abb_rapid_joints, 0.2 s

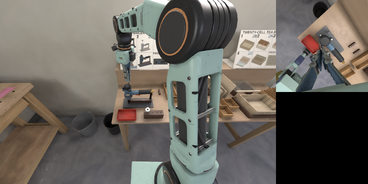R joints -15 23 13 81 -5 78 140, 501 208 1105, 0 -1 -100, 93 -38 0, 3. Torso joints 333. Base. Camera 2 136 1473, 72 1 -70, 2 -100 0
MoveAbsJ [-15.0,22.5,12.5,80.5,-5.1,77.8,139.9], vmax, fine, tool0;
g_MoveTo 2.7;
Set_torso [332.5];
Set_base [0.0,0.0,0.0];

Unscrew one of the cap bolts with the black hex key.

MoveAbsJ [-12.2,22.8,16.4,80.7,-6.7,78.1,116.1], vmax, fine, tool0;
g_MoveTo 0.0;
Set_base [0.0,0.1,0.0];
